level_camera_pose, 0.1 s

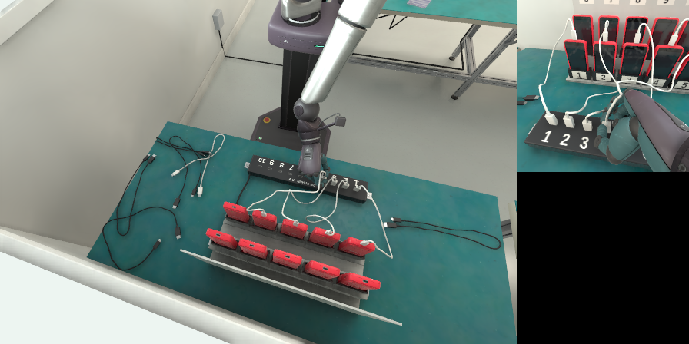R 179 706 321, 51 82 -27, -44 -2 -90, 0, tips 17 36 106, 19 55 108, 6 45 63, -10 43 56, -22 42 51. Base. Camera 754, -5 89 45, 100 6 0
R545677330551582473456498410000t500500500i500500500m500500500r500500500l500500500 B500500500

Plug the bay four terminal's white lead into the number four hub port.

R545678331551582473459495409000t503520487i503481486l501500501
